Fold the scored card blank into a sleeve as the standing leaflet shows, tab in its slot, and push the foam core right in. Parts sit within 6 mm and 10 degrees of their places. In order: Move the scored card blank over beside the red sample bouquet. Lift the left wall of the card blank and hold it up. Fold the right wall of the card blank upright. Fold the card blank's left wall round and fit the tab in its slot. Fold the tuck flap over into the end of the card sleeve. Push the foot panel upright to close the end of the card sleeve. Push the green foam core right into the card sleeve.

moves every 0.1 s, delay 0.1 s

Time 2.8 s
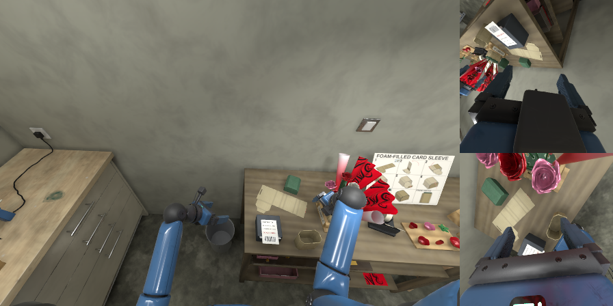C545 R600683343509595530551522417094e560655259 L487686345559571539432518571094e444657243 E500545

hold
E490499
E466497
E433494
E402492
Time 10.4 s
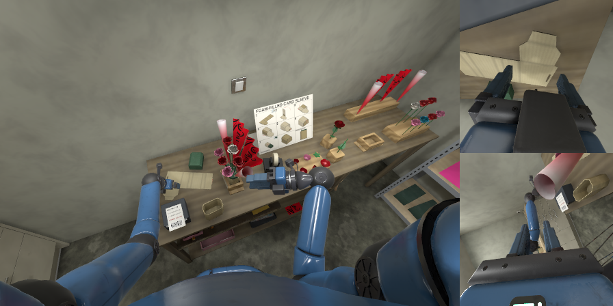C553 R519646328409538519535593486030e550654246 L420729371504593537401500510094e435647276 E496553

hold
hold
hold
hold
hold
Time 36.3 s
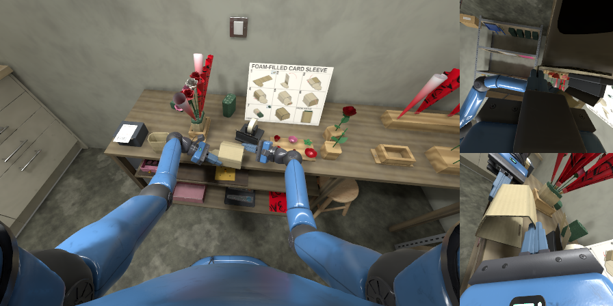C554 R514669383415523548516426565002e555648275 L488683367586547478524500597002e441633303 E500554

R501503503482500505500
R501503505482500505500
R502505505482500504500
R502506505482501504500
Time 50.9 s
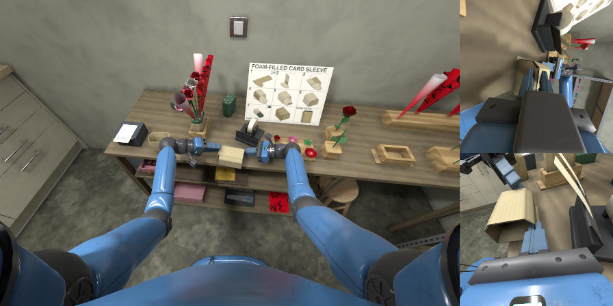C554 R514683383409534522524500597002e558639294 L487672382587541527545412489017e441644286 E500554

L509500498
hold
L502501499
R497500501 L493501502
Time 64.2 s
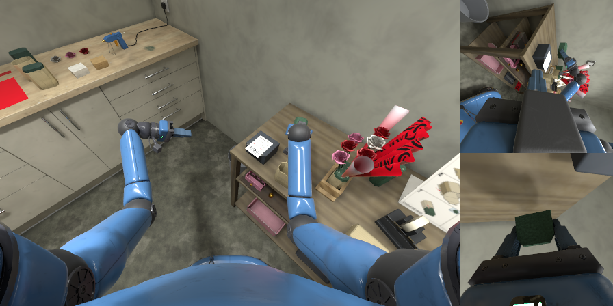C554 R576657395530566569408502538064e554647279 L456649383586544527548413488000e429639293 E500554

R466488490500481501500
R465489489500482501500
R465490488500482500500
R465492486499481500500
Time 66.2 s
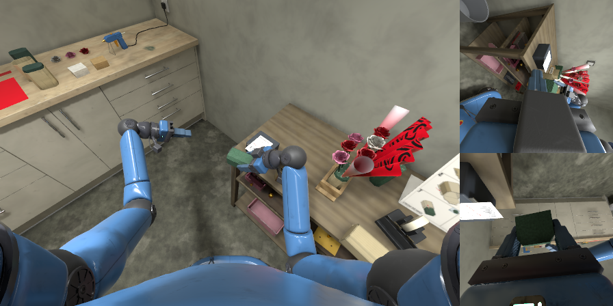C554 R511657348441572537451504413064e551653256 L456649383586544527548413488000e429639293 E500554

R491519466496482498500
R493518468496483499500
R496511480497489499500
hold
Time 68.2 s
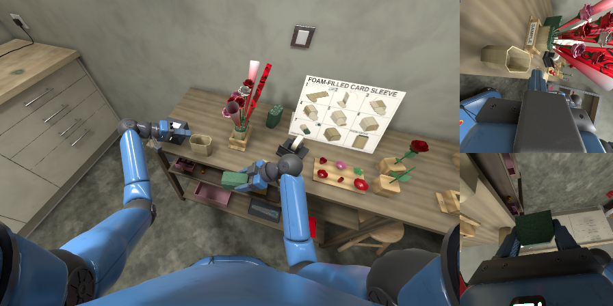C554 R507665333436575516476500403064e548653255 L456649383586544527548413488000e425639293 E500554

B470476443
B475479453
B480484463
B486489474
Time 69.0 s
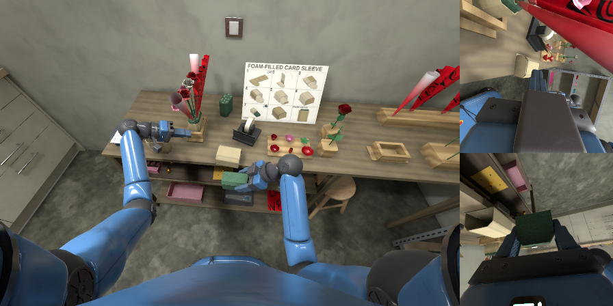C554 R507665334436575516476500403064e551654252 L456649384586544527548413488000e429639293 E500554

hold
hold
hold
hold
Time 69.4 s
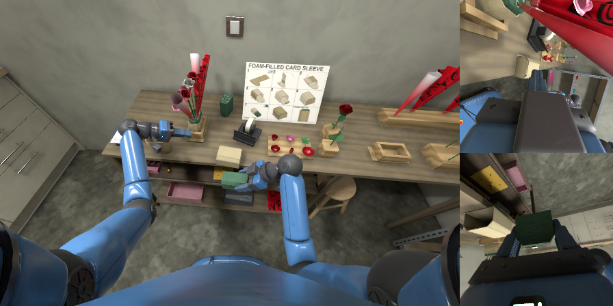C554 R507665334436575516476500403064e551654252 L456649383586544527548413488000e429639293 E500554

hold
hold
R521509504500504494500 L507513501502499501500
R543519508499507489500 L516525501504497502500
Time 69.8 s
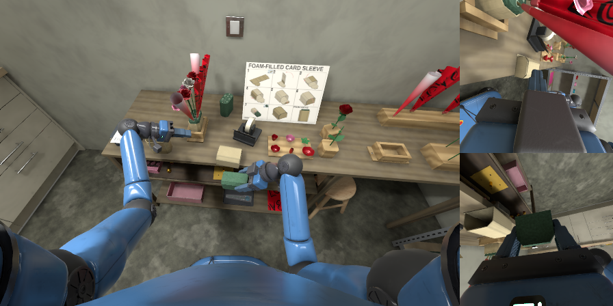C554 R509665334437576516475500403064e551654252 L456650384585544528548413487000e429639292 E500554

R549522512499506488500 L520529501504497503500
R545522517500502489500 L521528501503498503500
R537520527501498494500 L520529501501499503500
R527518537502495499500 L519530501499500503500
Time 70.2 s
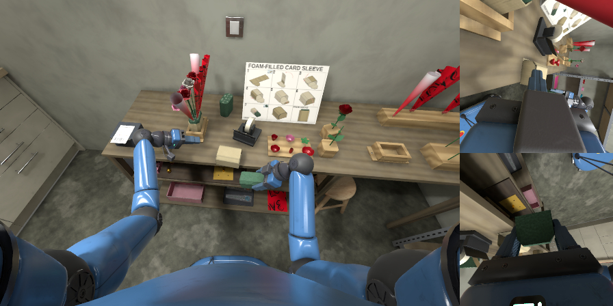C554 R528675340451585519470504405064e552653254 L465663384583546533552416485000e433643288 E500554

R517514544503494504500 L520529500498500502500
R507509547502495508500 L520529499498500502500
R493503547500498510500 L521528499498500502500
R483499542498500511500 L521525499498501501500
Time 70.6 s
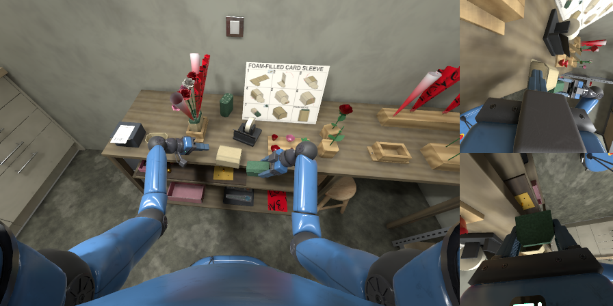C554 R534681360443580517477504403064e555650270 L474676384581549531555418487000e437644286 E500554

R486498525498501507500 L512514499499501501500
L503504499
hold
hold
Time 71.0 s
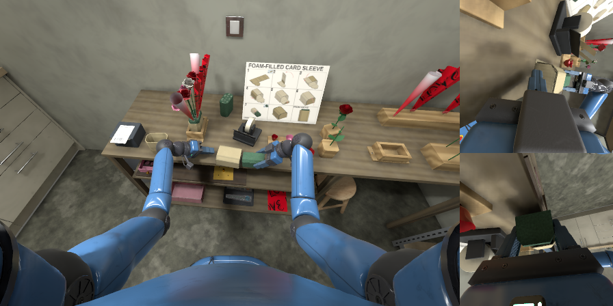C554 R530680368436576515476500403064e557646281 L478682383581551530556418488000e439643287 E500554

hold
hold
R500501501 L500500501
hold
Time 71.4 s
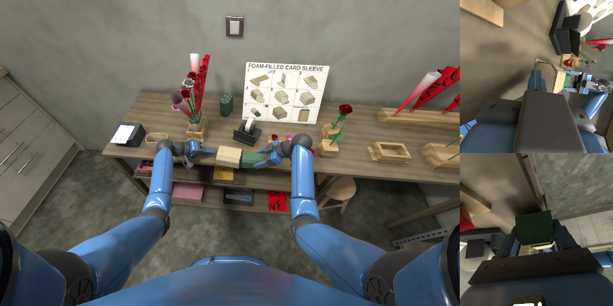C554 R530680369436576516476500403064e557646281 L478682384581551530556418488000e439643287 E500554

hold
hold
R496500501500502500500 L505499498
R492500503500504499500 L510499497501499500500
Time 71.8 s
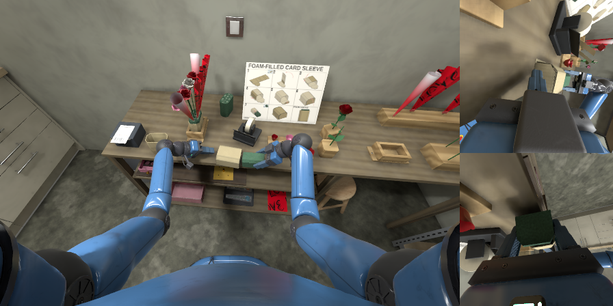C554 R530680369436576516476500403064e557646281 L479681384581551530556418488000e439643287 E500554

R492500502 L510499497
R494499501 L506499498
R496498501
R497498501501500502500
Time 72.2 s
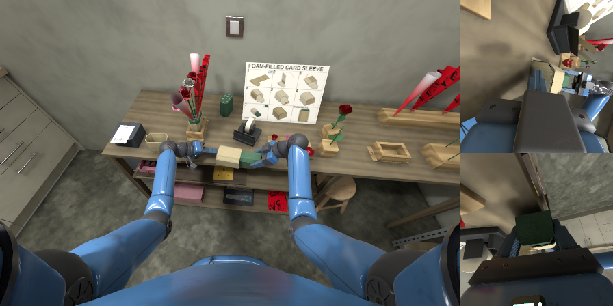C554 R527680370438576518473500404064e555646281 L482681383580551531556418488000e441644285 E500554

R494500501502500505500
R491504501502500507500 L500500500
R488504502501501507500
R484503503501501506500
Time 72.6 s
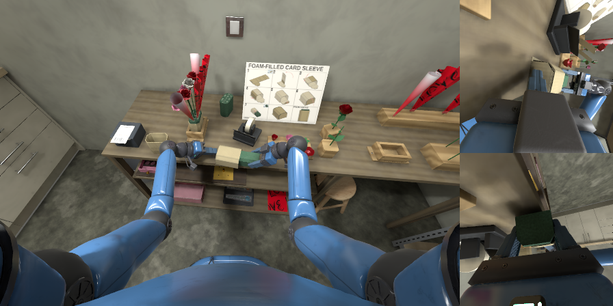C554 R523681371431570520472500404064e555647280 L482681383580551531556418488000e441644285 E500554

R482502504
R483501504
R487499503
R493500501
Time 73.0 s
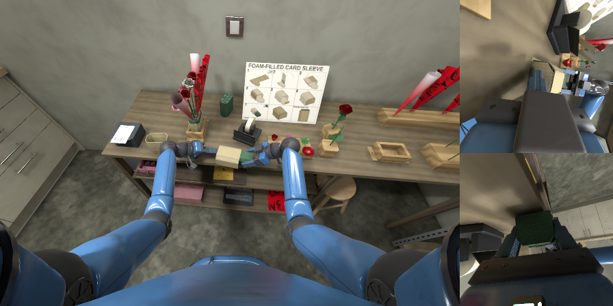C554 R516682372429568520472500404064e554646280 L482681383581551531556418488000e441644285 E500554

R497500500
hold
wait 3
R500499500
hold
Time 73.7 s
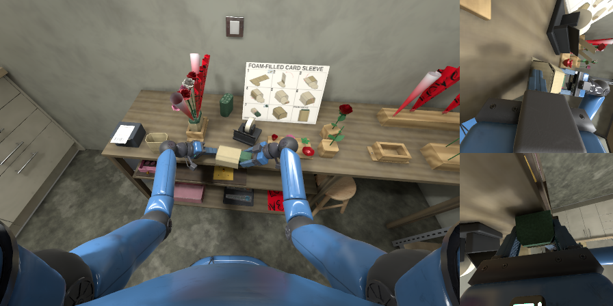C554 R515682372430568520472500404064e553646281 L482681383581551531556418488000e441644285 E500554

hold
R500499499
hold
hold
R500500500500500500527
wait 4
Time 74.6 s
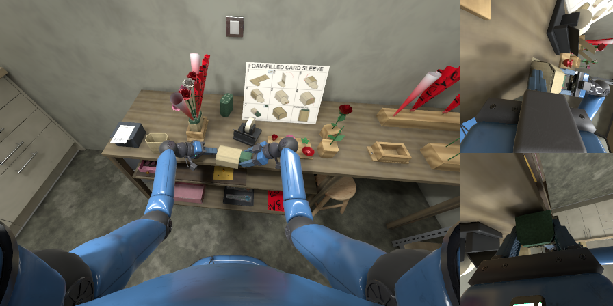C554 R515682372430568520472500404067e553646280 L482681383581551531556418488000e441644285 E500554

hold
R502499499
R513499497
R524500494500499500500
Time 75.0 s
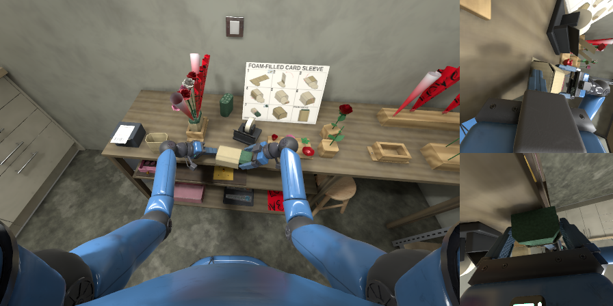C554 R515682372430568521472500404091e553646280 L482681383581551531556418488000e441644285 E500554

R526500493500498500500
R521500494500498500500
R513499496500497500500
R506499498500497500500
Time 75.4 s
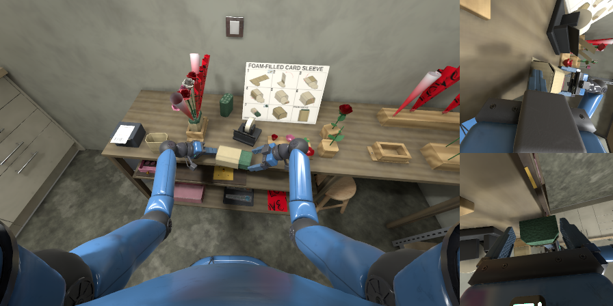C554 R525682370429568519474500403091e556647279 L482681383580551531556418488000e441644285 E500554

R502500499500498500500
hold
hold
R500499500500500500460
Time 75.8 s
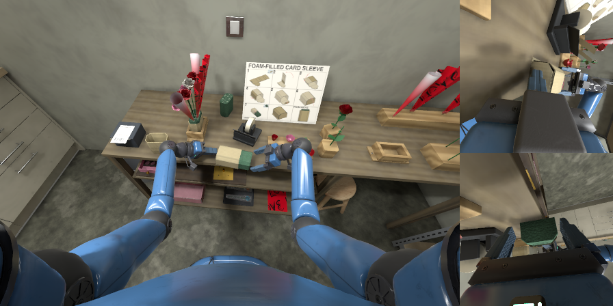C554 R527682369428568517477500403091e557646280 L482681383581551531556418488000e441644285 E500554

R500499500500500500460
R500500500500500500460
R500500500500500500462
hold
hold
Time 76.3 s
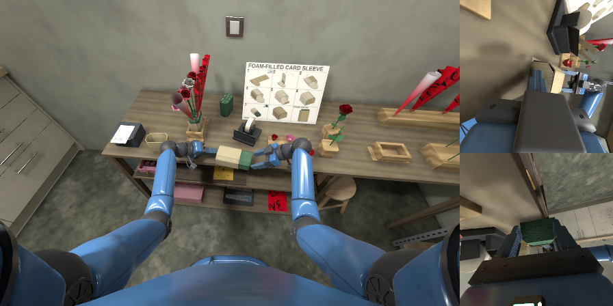C554 R527682369428568517477500403057e557646280 L482681383581551531556418488000e441644285 E500554

R499500500
R492500501
R485500503
R482500504
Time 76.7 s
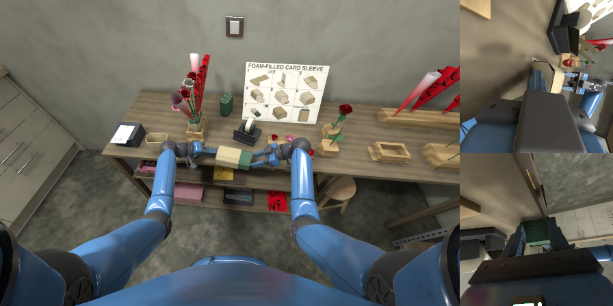C554 R526682369428568517477500403048e556646280 L482681383580551531556418488000e441644285 E500554

R483499504
R486499503
R489499502
R492499502
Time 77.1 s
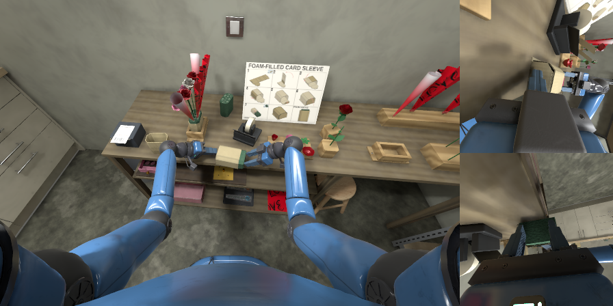C554 R519682371428568517477500403048e554646282 L482681383581551531556418488000e441644285 E500554

R495500501
hold
hold
R500499500
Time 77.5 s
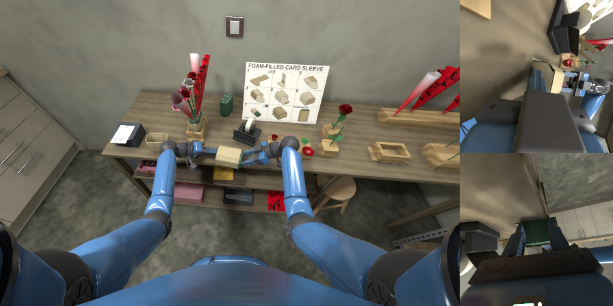C554 R516682372428568517477500403048e554646282 L482681383581551531556418488000e441644285 E500554

hold
R502499500 L499499500
R510497497 L491497502
R517494494500500500540 L482494502500500500540
R519487488500500500540 L479487497500500500540
R519479482500500500540 L479479492500500500540
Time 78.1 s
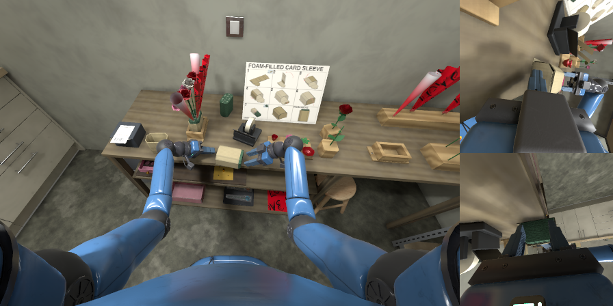C554 R520680370428568517477500403048e555646281 L478680383581551531556418488000e439644286 E500554

R518475479500500500540 L479475488500500500540
R516475479500500500532 L481475487500500500540
R509485487 L489484492500500500540
L497495498500500499540
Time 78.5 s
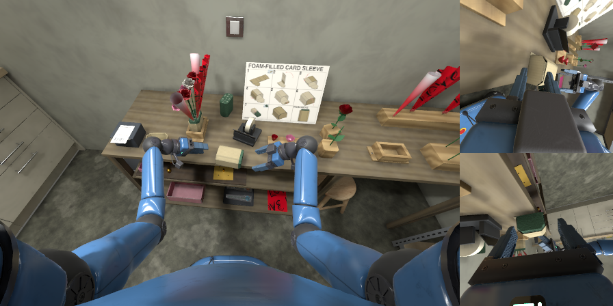C554 R528670362429568517477500403090e557648275 L469670379580551531556418488045e437646282 E500554

R500500501 L500501501499501499535
L500501501
L500499500500500500500
hold
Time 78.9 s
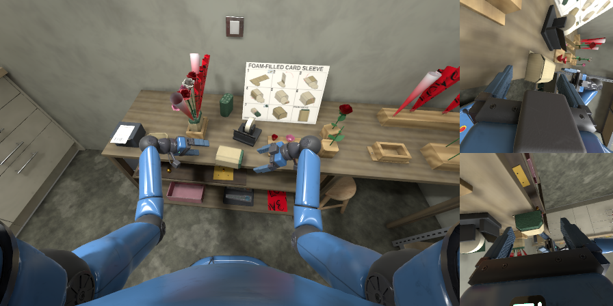C554 R529669361429568517477500403094e557648274 L468669378581550530556418488094e436645282 E500554

hold
hold
hold
hold
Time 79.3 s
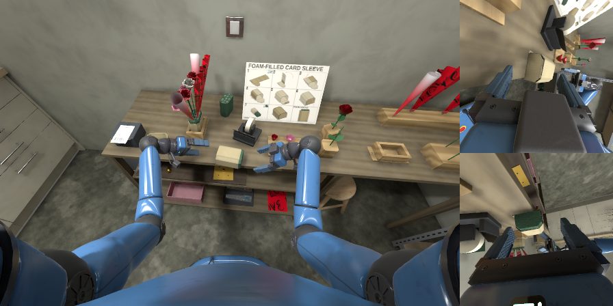C554 R529669361429568517477500403094e557648275 L468669379581550531556418488094e436646282 E500554

L500500500
hold
hold
hold
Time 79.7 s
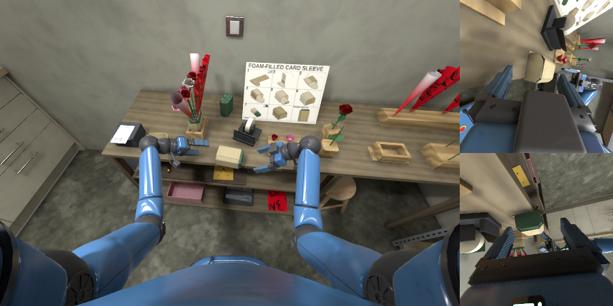C554 R529669361429568517477500403094e557648274 L468669378581550531556418488094e436646282 E500554

hold
hold
hold
hold
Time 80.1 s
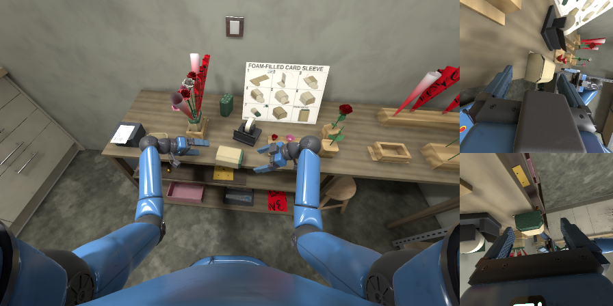C554 R529669361429568517477500403094e557648274 L468669378581550531556418488094e436646282 E500554

done
